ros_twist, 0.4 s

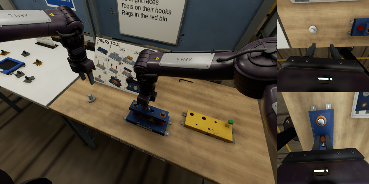R 515 51 125, 0 1 -100, 98 -22 0, 17. L 553 349 223, 0 0 -100, -34 -94 0, 49. Base. Camera 133 16 667, 65 12 -75, 18 -98 0

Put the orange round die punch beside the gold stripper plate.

right_twist: {linear: {x: -0.005, y: -0.005, z: -0.016}, angular: {x: 0.00, y: 0.00, z: 0.00}}
right_gripper: {position: 0.000}
left_twist: {linear: {x: 0.001, y: 0.000, z: -0.001}, angular: {x: 0.00, y: 0.00, z: 0.00}}
left_gripper: {position: 0.049}
cmd_vel: {linear: {x: 0.000, y: 0.000}, angular: {z: 0.000}}
